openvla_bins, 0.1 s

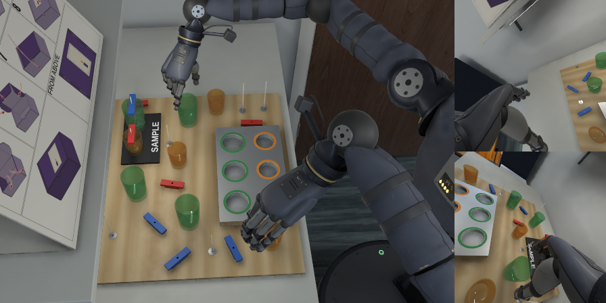R -109 -154 1359, 0 58 81, -47 72 -51, 58, tips 15 -3 125, 15 96 126, 6 43 74, -10 40 67, -22 39 60. L 86 116 894, 0 58 81, 89 -37 26, 96, tips 15 12 123, 21 -106 124, 4 -106 125, -13 -107 122, -28 -104 102. Camera 1140, 0 -58 -81

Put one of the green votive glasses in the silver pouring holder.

128 129 130 128 128 128 141 128 129 128 128 127 128 128 128 128 128 128 128 128 128 128 128 128 128 128 128 128 255 128 128 128 128 128 128 128 128 128 128 128 128 128 128 128
